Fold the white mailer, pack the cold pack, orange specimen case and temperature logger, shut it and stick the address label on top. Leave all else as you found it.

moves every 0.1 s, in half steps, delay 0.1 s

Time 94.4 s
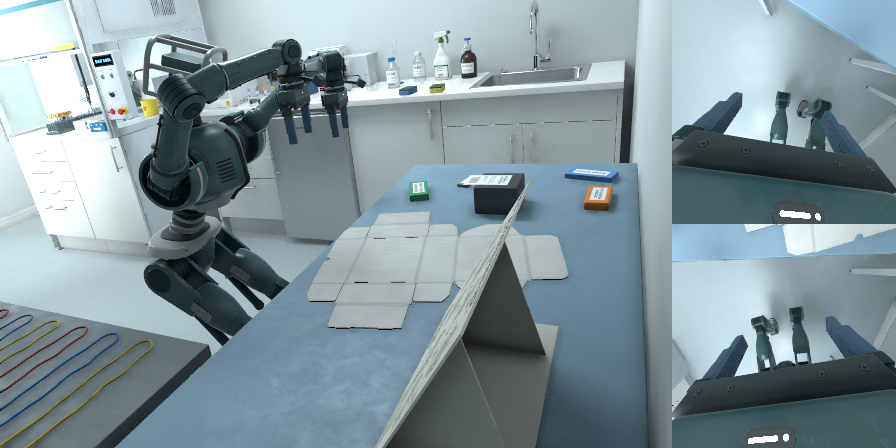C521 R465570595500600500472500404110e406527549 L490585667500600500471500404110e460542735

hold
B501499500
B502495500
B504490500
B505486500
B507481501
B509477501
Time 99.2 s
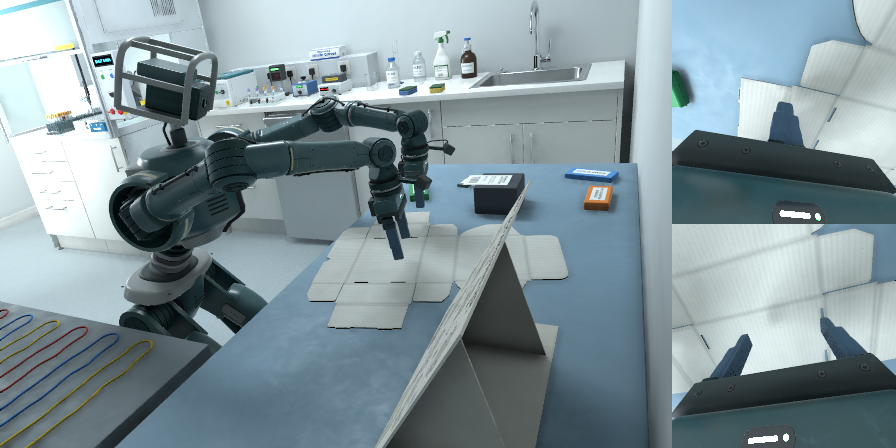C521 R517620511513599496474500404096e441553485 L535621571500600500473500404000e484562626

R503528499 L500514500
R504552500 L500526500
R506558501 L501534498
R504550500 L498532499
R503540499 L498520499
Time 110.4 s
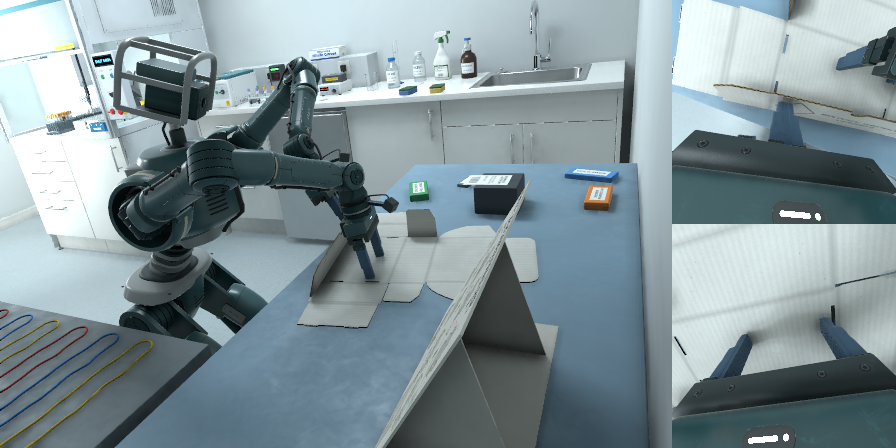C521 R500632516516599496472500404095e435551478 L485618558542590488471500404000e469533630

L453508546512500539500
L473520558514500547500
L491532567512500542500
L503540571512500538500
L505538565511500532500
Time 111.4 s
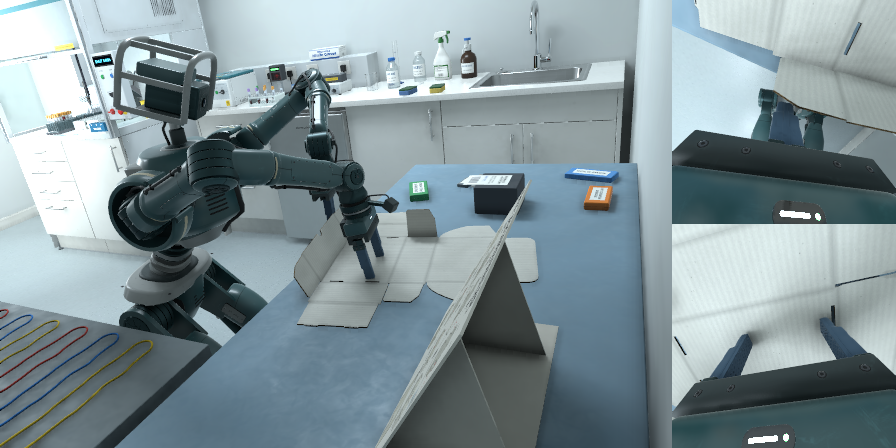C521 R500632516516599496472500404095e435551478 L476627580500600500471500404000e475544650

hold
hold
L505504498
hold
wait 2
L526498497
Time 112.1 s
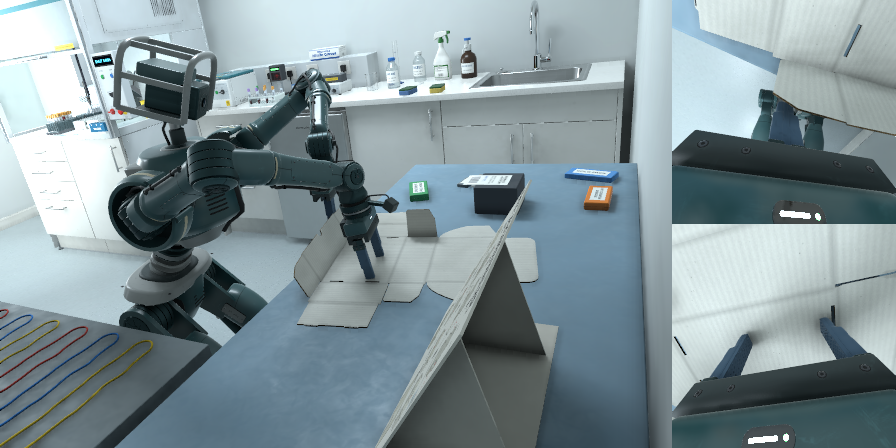C521 R500632516516599496472500404095e435551478 L476627580500600500471500404000e475544649

L550494494e502504496
L564494492e505506494
L563494491500502500500e506508492
L556496486
L549494478
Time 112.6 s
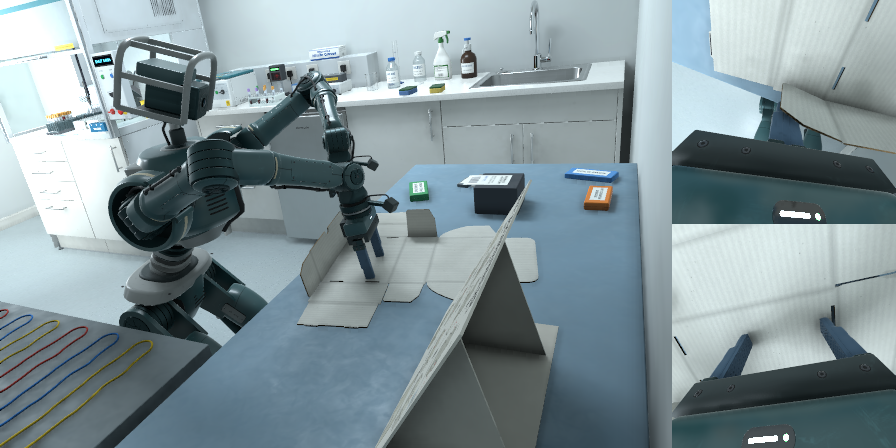C521 R500632516516599496472500404095e435551478 L488625578500600500470500405000e476546648

L543488463
L534484454
L513478448
L495476444497500501500
L476480445489500504500e497490474
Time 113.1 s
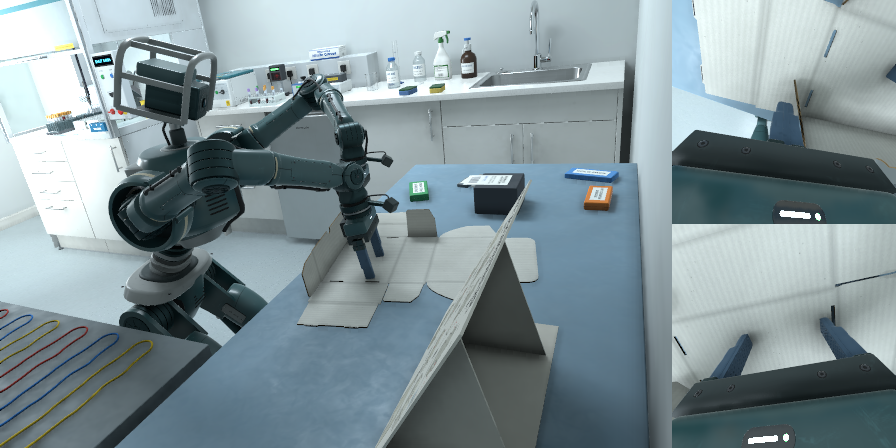C521 R500632516516599496472500404095e435551478 L495620566500600499470499405000e478547638

L463488444481500506500
L454502445476500508500
L453514447474500507500
L454518461481500506500
L460518478
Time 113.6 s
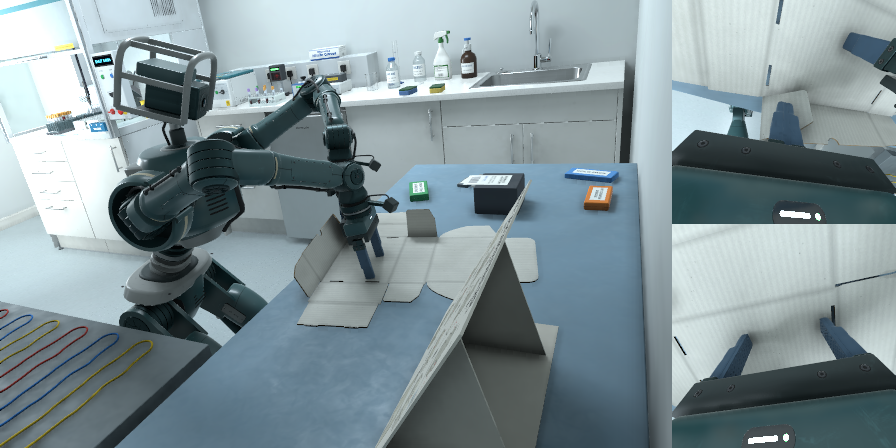C521 R500632516516599496472500404095e435551478 L483620554495598481470480406000e479548637

L475514492
L492506498
hold
L503502499
L507502499
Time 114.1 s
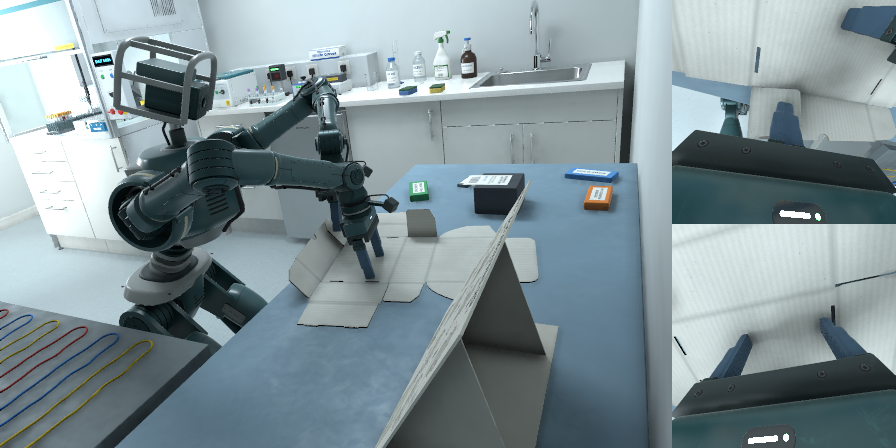C521 R500632516516599496472500404095e435551478 L480622553494598480471479407000e479548636

L533494510504500500500e498496504
L557484524511500496500e496492504
L564484541521500493500e494488499
R491532500 L560490555529500492510e492486494
R493512501500498504500 L553500556524500492506
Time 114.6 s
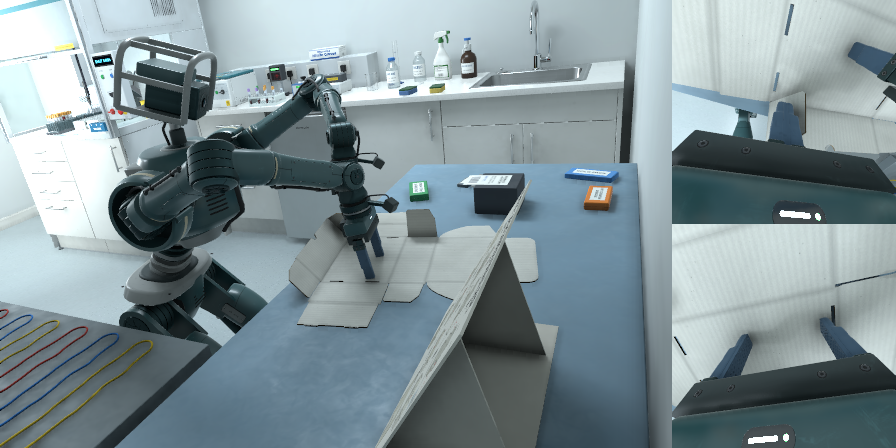C521 R500632516516599496472500404095e435551478 L490619559497600491470490405000e479547636

R493486501500502504491 L550508543513500496510
R487458496500504504500 L569508510507500499500
R481432488501504503469e471466490 L586504476503500499534
R462424472503502504500e454462475 L574504441500500496500
R446424461502500505460e440466463 L543504423498500490540
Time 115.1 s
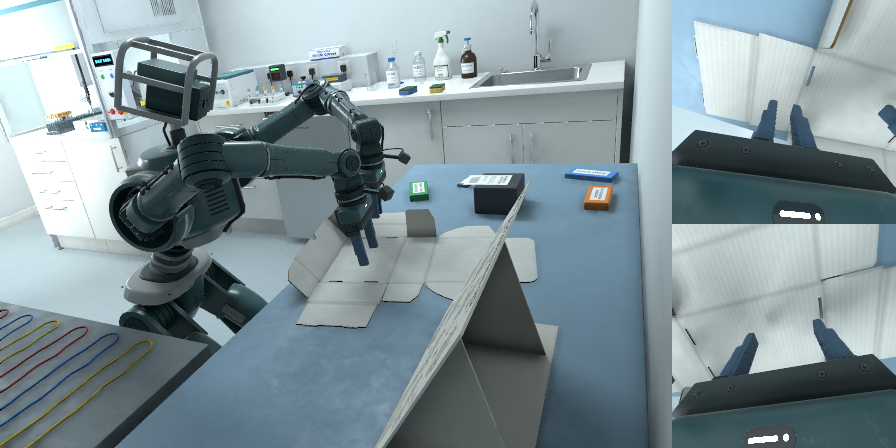C521 R497622515513599496470500405073e432548477 L508620562500600500470500405025e480550633

R431424459501500507500e429472458 L506506411496500487538
R421436461501500507464e427478459 L480510410494500486540
R408458469502500505500e420486453 L469516411496500487540
R395482477502500505469e417496452 L471520420496500487540
R391496481e416508453 L481536448
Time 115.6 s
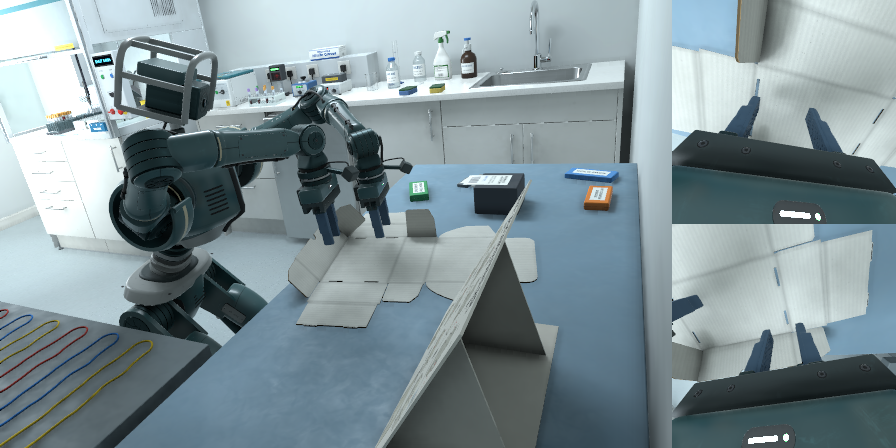C521 R474607505508600498470500405024e409541463 L506623538511599497470500405074e478552611

R392502484500500504476 L493548479498500495500
R398514485502500505500e428542452 L497548496
R410530484502500505500e439552456 L498536499
R443558485501500507500e470550467 L500530500
R478580491501500507500e505550478 L500530500
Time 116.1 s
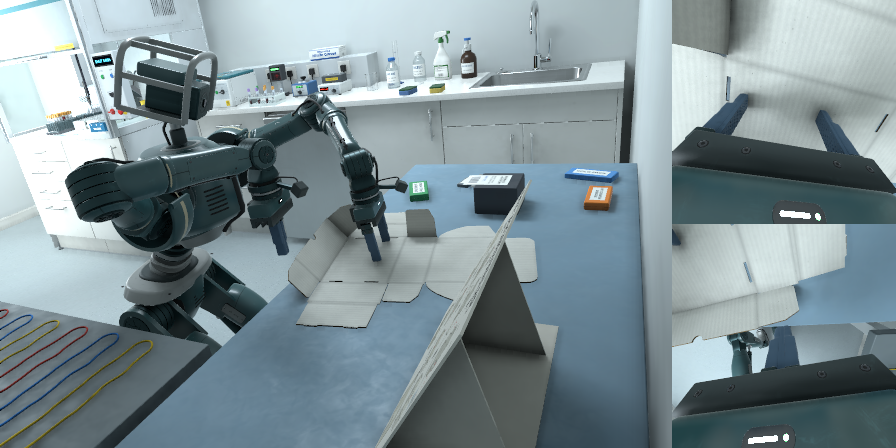C521 R451612501505600499470500405000e392550452 L505631535514599495470500405096e479556608

R499596493503500508500 L500532500
R504588491503500508500
R505558494e518528496
hold
R503502499
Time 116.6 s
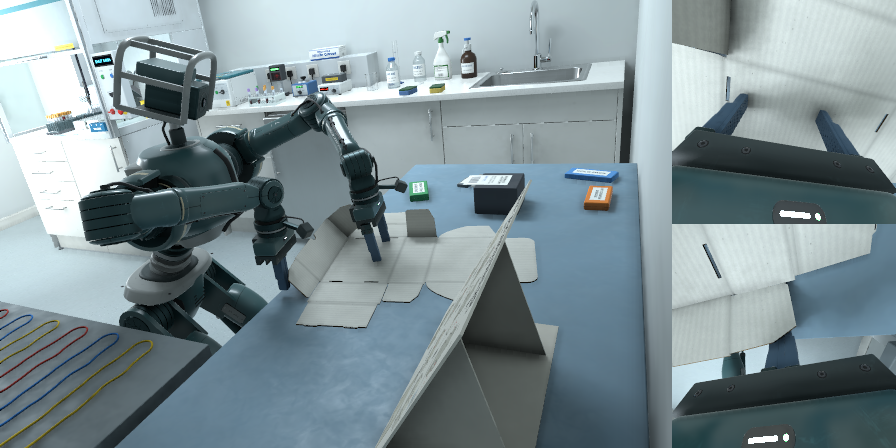C521 R450629500500600500470500405000e397559450 L505631535514599496470500405096e479556608

hold
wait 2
R505502498
R505504498
R505504498
hold
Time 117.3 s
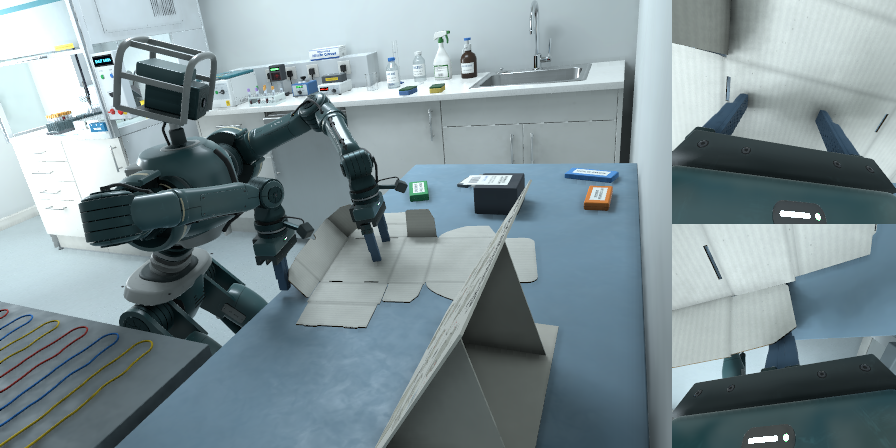C521 R450629500500600500470500405000e397559450 L505631535514599496470500405096e479556608

hold
hold
R524496488
R546492476
R557490471
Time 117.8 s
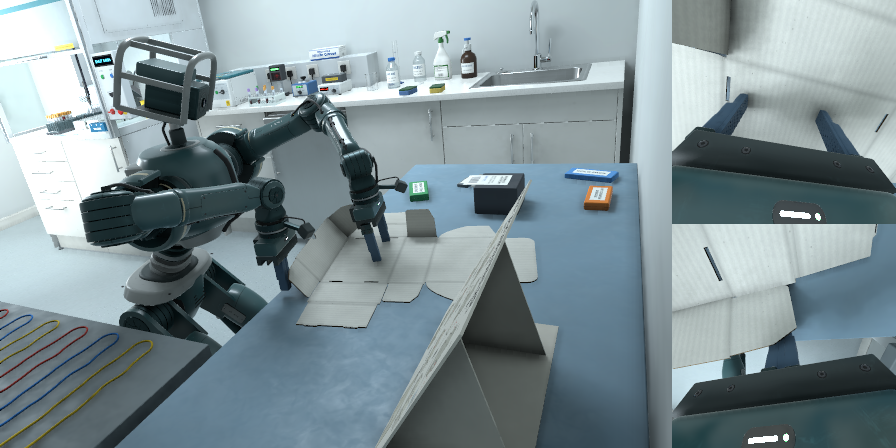C521 R453628498500600500470500405000e399559450 L505631535514599495470500405096e479556607

R555492471
R555492479
R555494489
R555490505
R555482519e545478527
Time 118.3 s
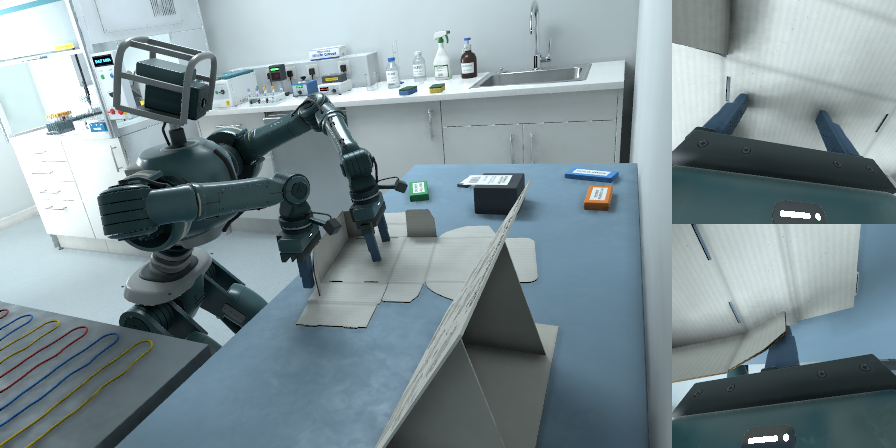C521 R467626493500600500470500405000e407557454 L505631535514599496470500405096e479556608

R540478536501500498500e538474528
R523474547504500497500
R507480557511500496500
R499488564518500496500
R494504571524500492500
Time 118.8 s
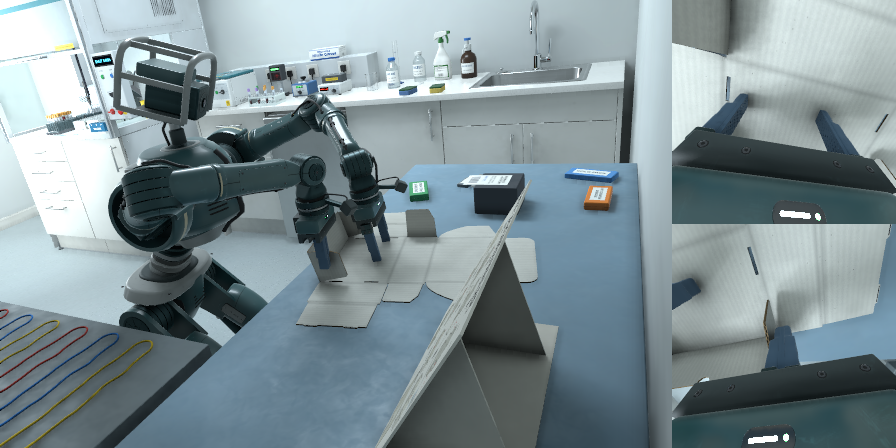C521 R473620505502600505470505405000e413554458 L505631535514599496470500405096e479557608

R490516569526500493500
R483522556520500496500 L500532500
R479520541510500498500e497502496
R487512521e499494502
R499504502
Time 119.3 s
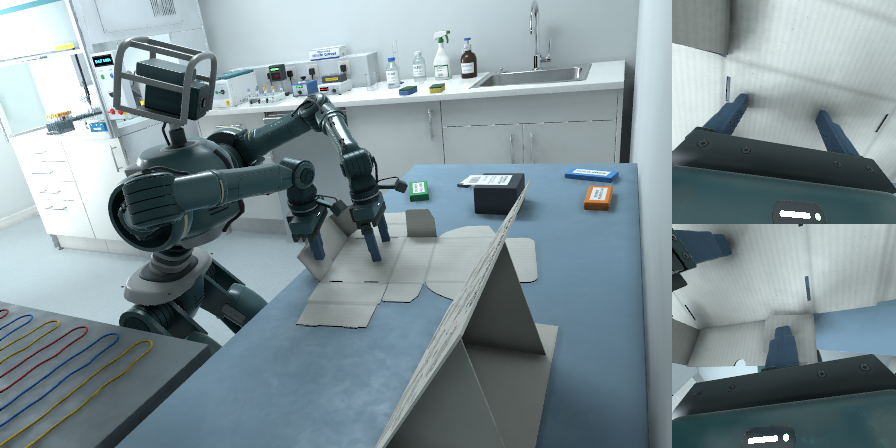C521 R470623519506598519470520407000e413556457 L505631535514599496470500405096e479556608

R517494475496500503500
R531486451492500503500
R530484437483500507500
R518488428475500510500
R501498427476500508500
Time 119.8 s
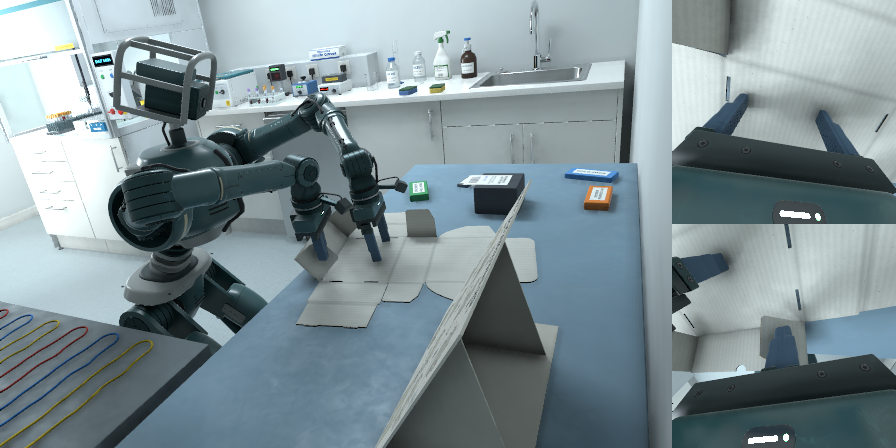C521 R473620512505599514470514406000e413555457 L505631535514599496470500405096e479556608

R494508428482500504500e481496493
R522512430489500504500e496500498
R563510433
R585510438
R590510438
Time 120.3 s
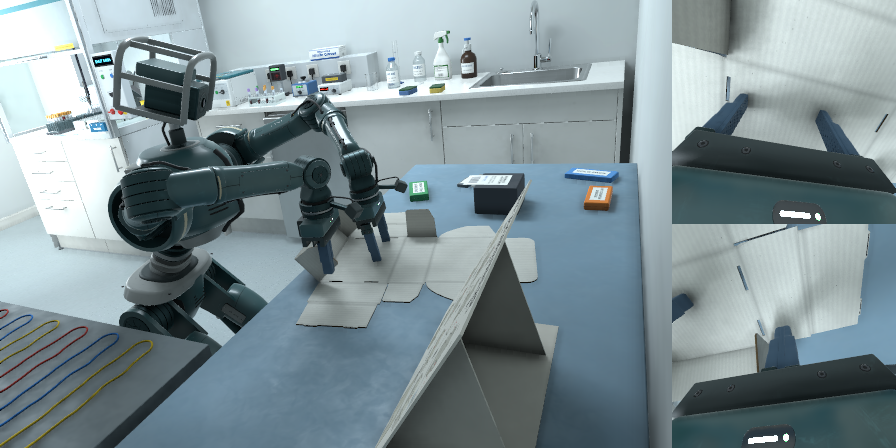C521 R478621494500600500470500405000e413555458 L505631535514599495470500405096e479556608

R588508441
R586508440
R583516441e556520535
R576526446e557524538
R551542465
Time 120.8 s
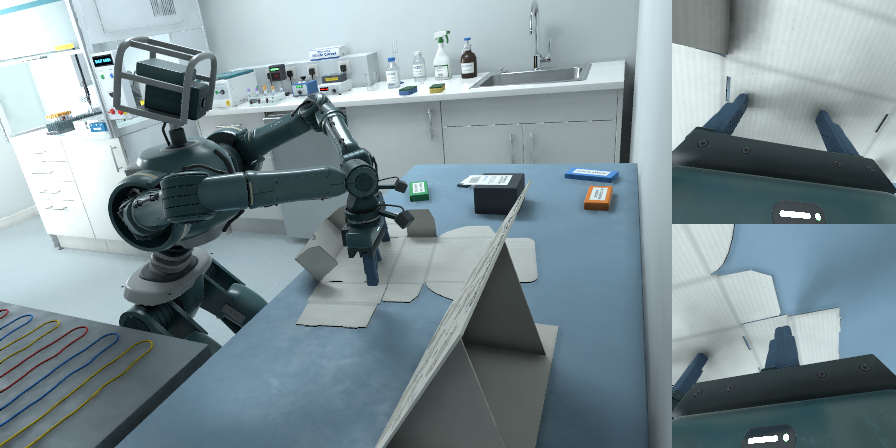C521 R500623478500600500470500405000e427560465 L505631535514599496470500405096e479556608

R525552481
R508548493
R504534497
R503518499
hold
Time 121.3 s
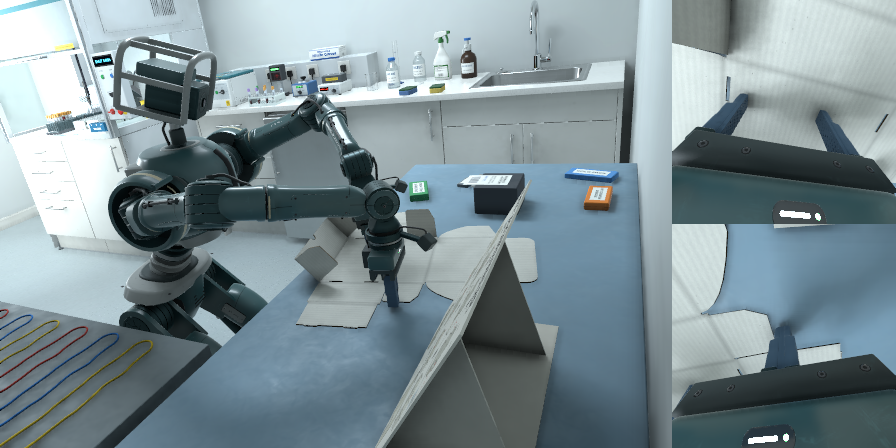C521 R506633473500600499470499405000e433566468 L505631535514599496470500405096e479556608

hold
R503504504502500501500
R503502508
R504500509
R505500507
R505502507
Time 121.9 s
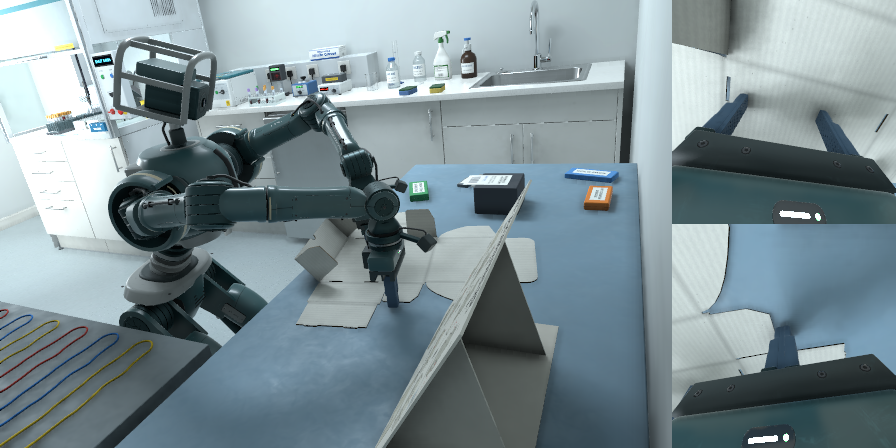C521 R506633474500600500470500405000e433566468 L505631535514599496470500405096e479556608

R505502507
R504490509
R506476510
R507470513
R508470515
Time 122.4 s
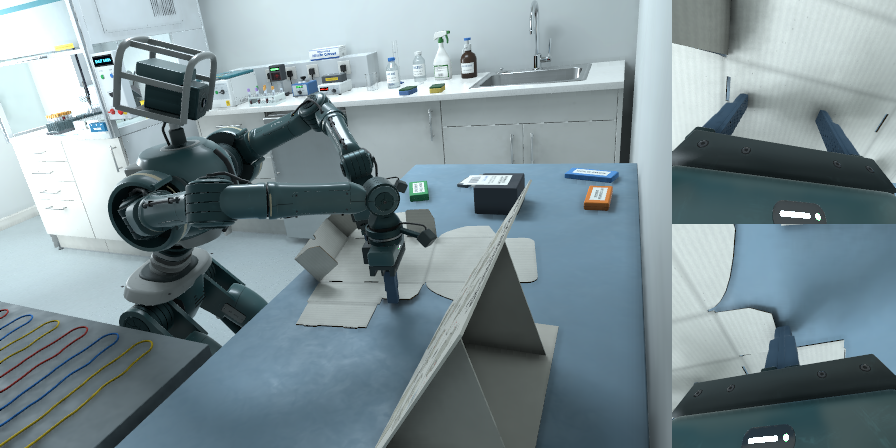C521 R507629475500600499470499405000e433564469 L505631535514599496470500405096e479556608

R508470520
R509472522
R512476529
R513482536
R520492550
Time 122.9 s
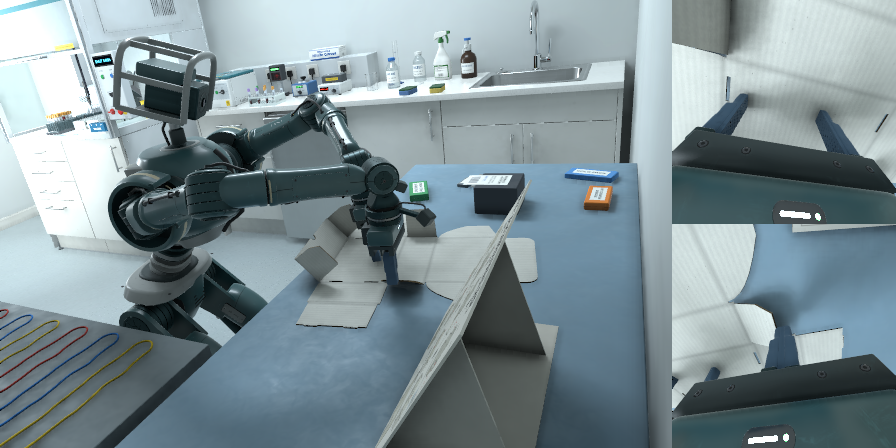C521 R508621479500600499470499405000e434561471 L505631535514599496470500405096e479556608

R522506563504500500500
R525518571513498497500
R523532565522498496500e510512507
R519518543530500490500e495514488
R516516539532500489500
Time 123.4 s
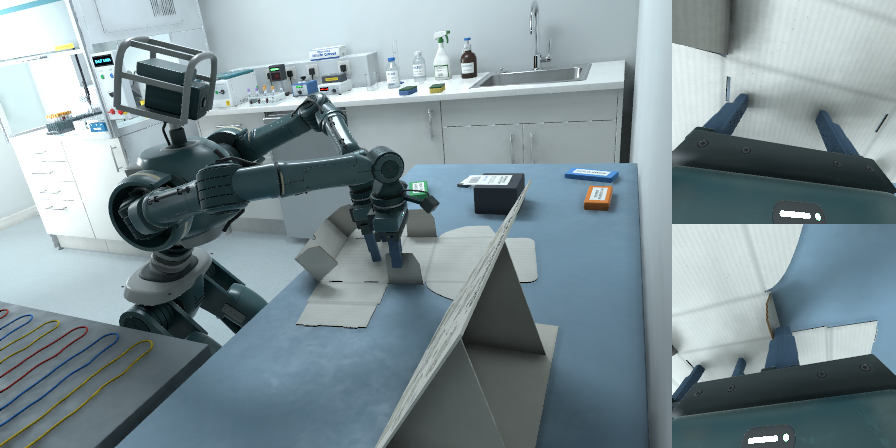C521 R512621494503600509470509405000e437562474 L505631535514599496470500405096e479556608

R515530537531500491500
R515540537526500493500
R512546529516500495500
R511542519
R507528508
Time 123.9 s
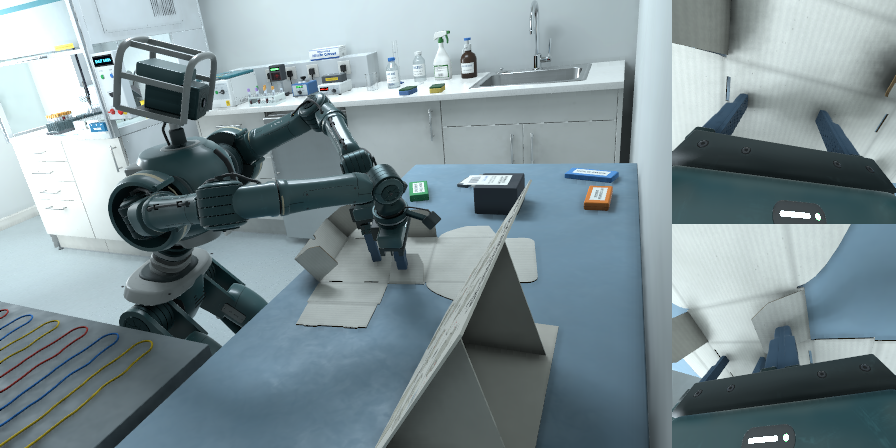C521 R515629502510595529471531409000e437569471 L505631535514599496470500405096e479556608

R503508499499500502500
R497478483496500503500
R492454467492500503500
R491452460481500506500
R490468462470500510500
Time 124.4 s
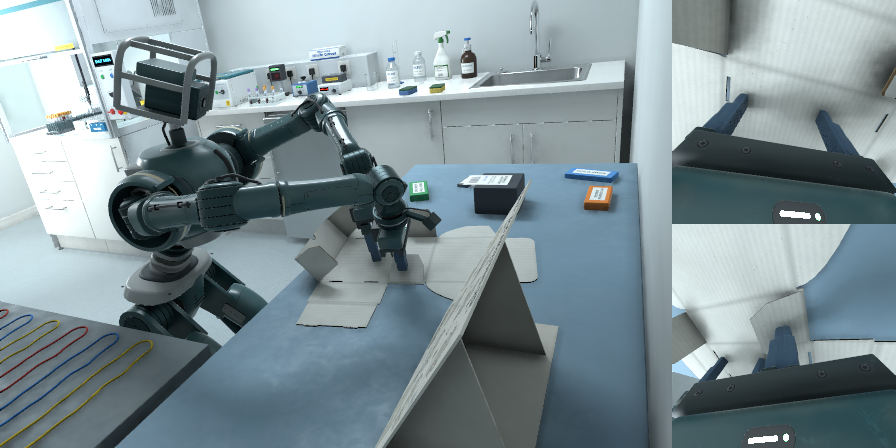C521 R514626500509596527471528408000e436567471 L505631535514599496470500405096e479556607

R488482461464500513500
R487486455467500512500
R493470461478500509500
R499454470488500501515
R512456490493500487500e485466499
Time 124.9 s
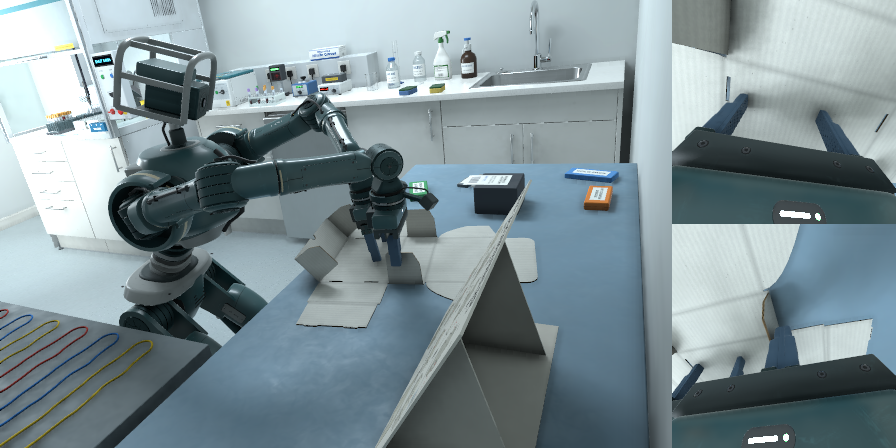C521 R511618490500600501470501405000e437560475 L505631535514599496470500405096e479556607

R521470506490500475530
R527484518489500468500
R524492519490500466500
R516500513495500479500
R507502504499500493500
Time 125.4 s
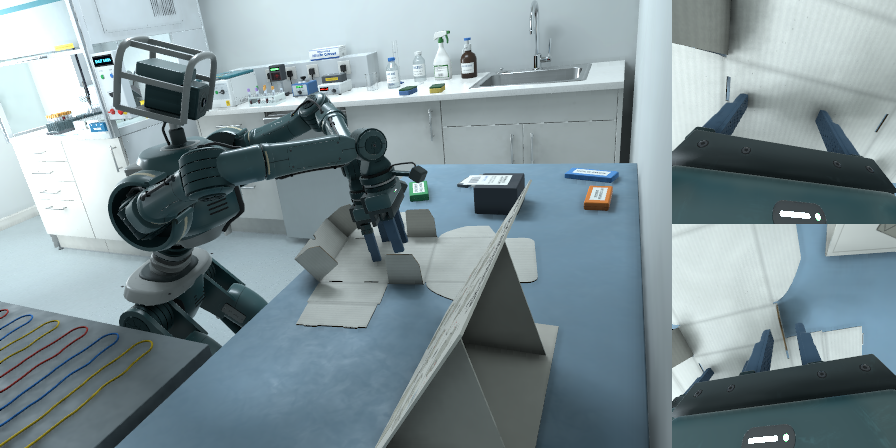C521 R515610492524597492470500405032e431552473 L505631535514599495470500405096e479556607

hold
hold
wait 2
R504506497
hold
hold
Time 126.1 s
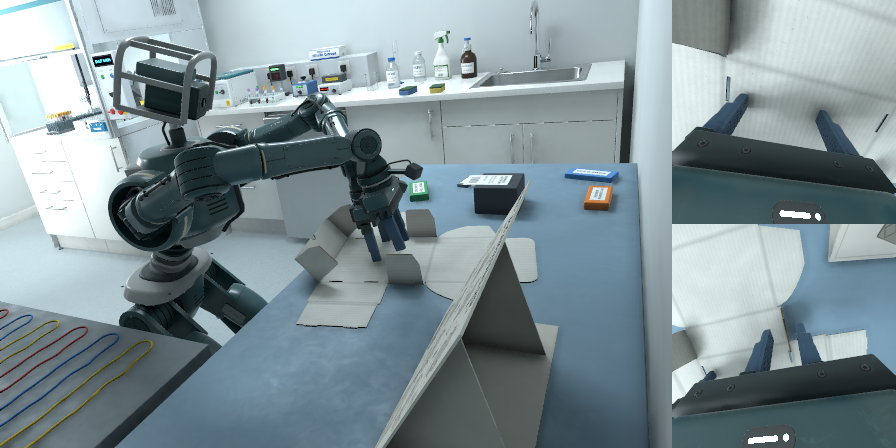C521 R516610492525597492470500405032e431552472 L505631535514599496470500405096e479556607

hold
R511528496500500500497
R517552493500500500496
R521566490
R520558492500500500495
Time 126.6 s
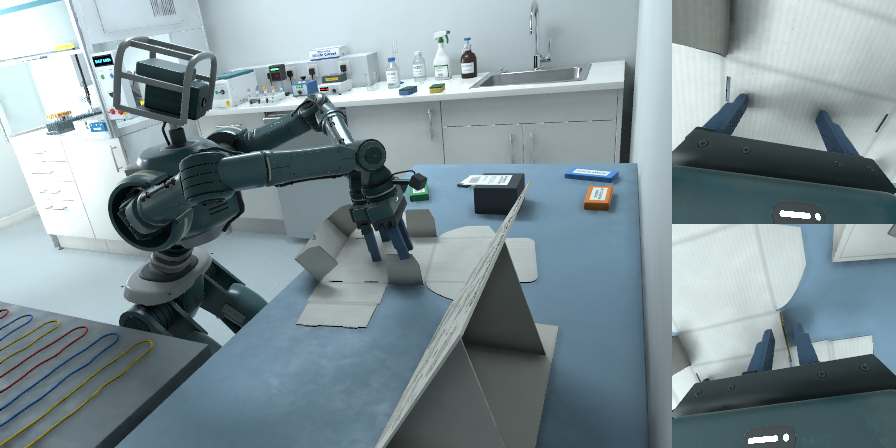C521 R518618491525597492470500405028e433556473 L505631535514599496470500405096e479556608

R514538494
R506516496500500500495
hold
R503502499500500500495
hold
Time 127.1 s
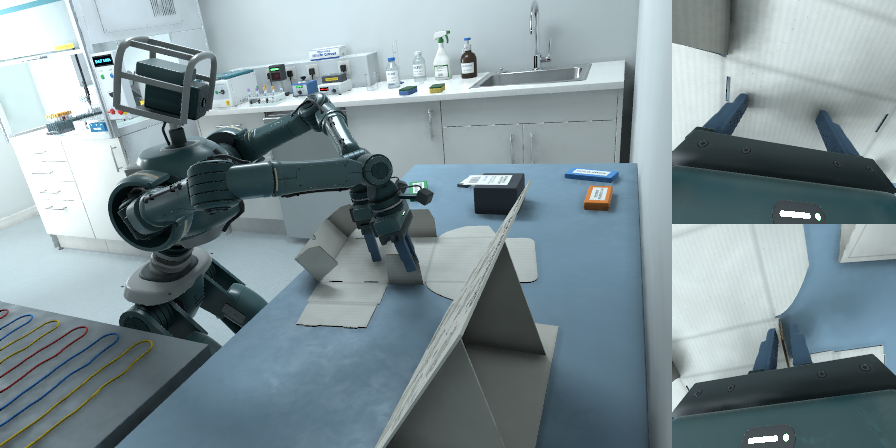C521 R519622490525596492470500405013e435559473 L505631535514599495470500405096e479556607

R503504499502500501496
hold
R503504499499500502497
R503504499
R499502493
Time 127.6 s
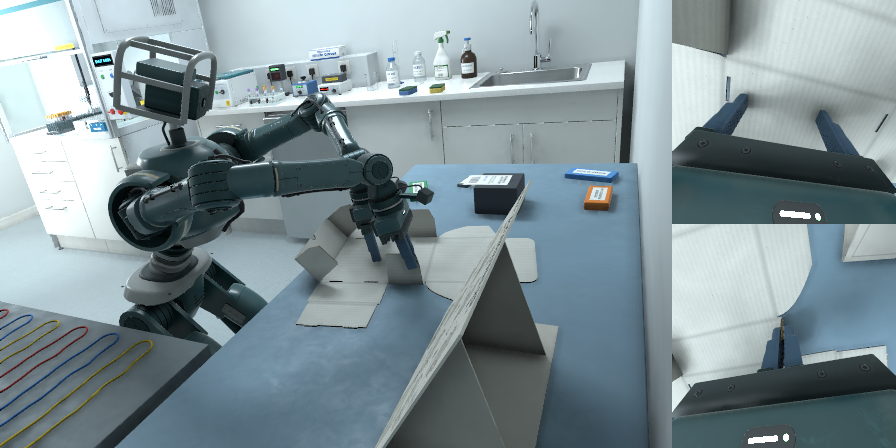C521 R520622491525597493470500405003e435559473 L505631535514599495470500405096e479556607

R483492498499500497497
R466482505496500496500
R452476512496500496500
R447478520497498496505e459466479
R444488523498496499500
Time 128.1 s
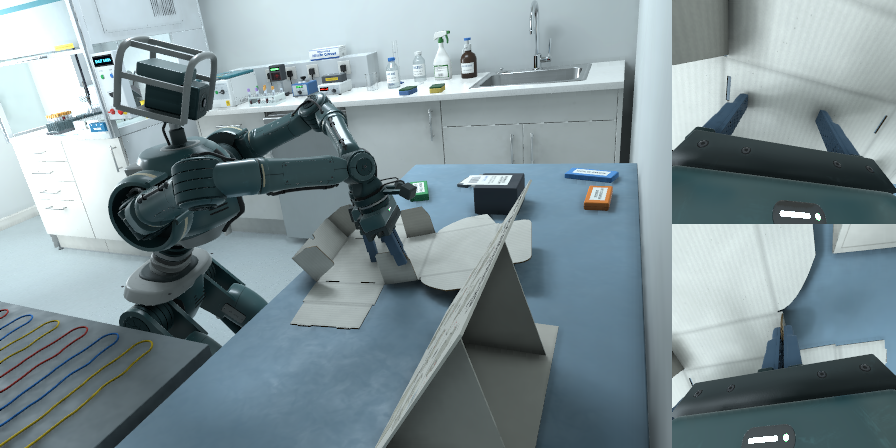C521 R512618493533594489468501405003e427553468 L504631535513599496468500405096e479556607

R442498527499494502500
R442512527500496500500
R443526525500496500500
R445538524500496500500
R449548521499496502500
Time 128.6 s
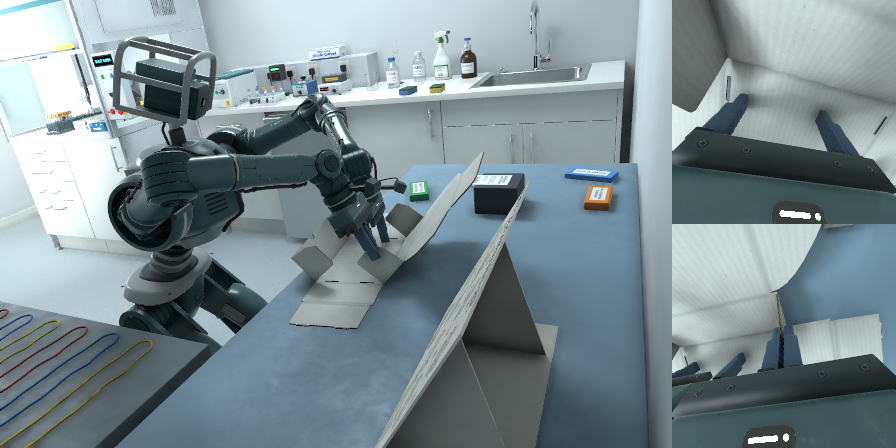C521 R499617497539591487468500405003e418550463 L504631535514599495468500405096e479557607

R455552518
R466550514 L506528505
R479540510503496508500 L507508504
L507480504501496503497e495486502
L504450504501502503497e492472507
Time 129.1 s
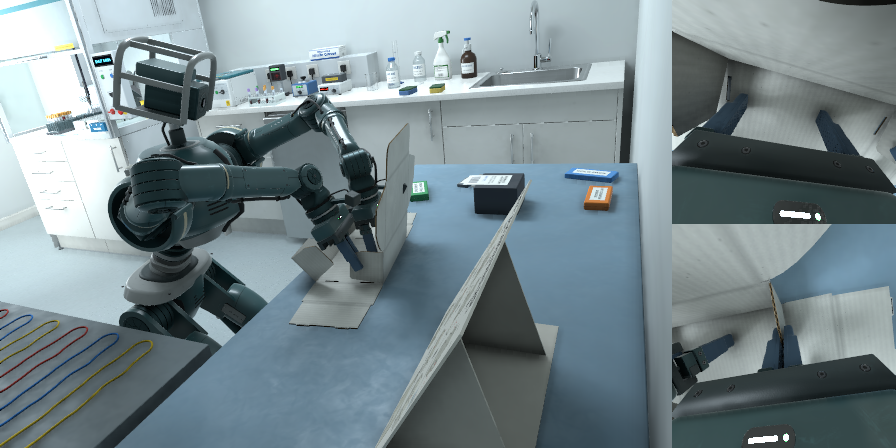C521 R492623500540591487469500405003e416551461 L505631535513599496469500405095e479557607

L496424504501510503495e489464513
L484414510504522504500e491466518
L478412518507536508495e491466522
L477430529507554508500e497474532
L478460538506568505495e504486542
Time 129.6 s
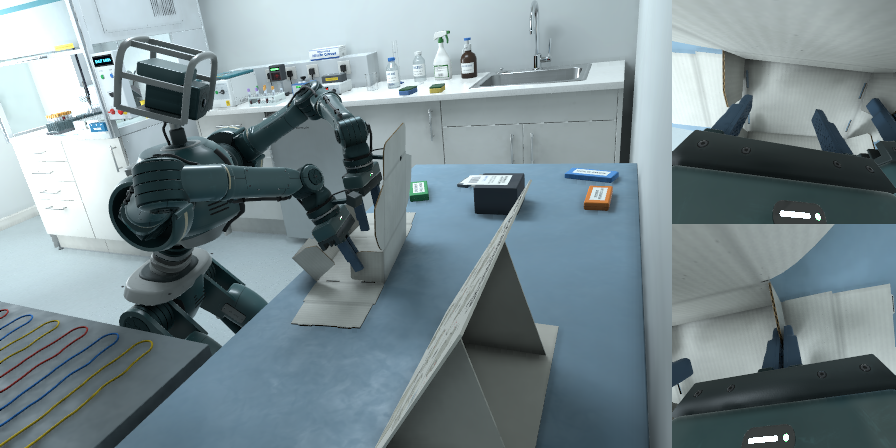C521 R492624500539591488470500405002e416551461 L501609539508600497446502416084e476547613

L481484542506574505500e510498547
L484494541504576504497e512504547
L484502541504576504500e512508547
L484504546505576503500e511510546
L483502543505576503500e509510545
